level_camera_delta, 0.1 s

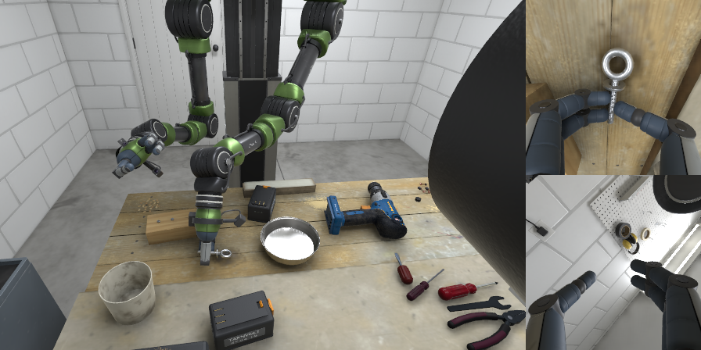R -251 299 522, 49 -37 -79, 64 -45 62, 45, tips 0 -31 146, 12 30 147, -12 30 147. L -125 548 477, -12 99 -1, 9 0 -100, 3, tips 0 9 129, 12 -11 130, -12 -12 130. Camera 539, 2 54 84, 100 -3 0

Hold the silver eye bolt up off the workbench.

R500500500500500500501t500500500i500501500m500501500 L501471500502493506497t500495497i500503498m500504498
